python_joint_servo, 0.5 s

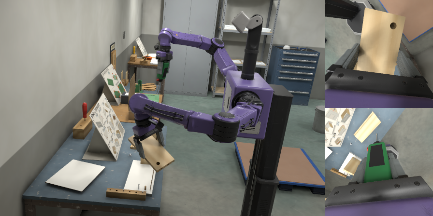R joints 151 54 45 95 81 120 28, 481 -330 462, 0 0 -100, -64 -77 0, 46. L joints 97 69 85 95 61 128 113, 457 355 290, -28 -14 -95, 71 64 -30, 90. Torso joints 827. Base. Camera 355 1509 878, 6 -94 -33, -99 -9 7
right.servo_j([2.635, 0.944, 0.793, 1.653, 1.416, 2.087, 0.491])
right.gripper.move(0.046)
left.servo_j([1.701, 1.203, 1.485, 1.665, 1.071, 2.241, 1.976])
left.gripper.move(0.090)
torso.move(0.827)
base.move(0.000, 0.000, 0.000)

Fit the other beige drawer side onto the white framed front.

right.servo_j([2.638, 0.945, 0.792, 1.654, 1.415, 2.089, 0.491])
right.gripper.move(0.036)
left.servo_j([1.491, 1.263, 1.590, 1.645, 1.457, 1.853, 1.836])
left.gripper.move(0.080)
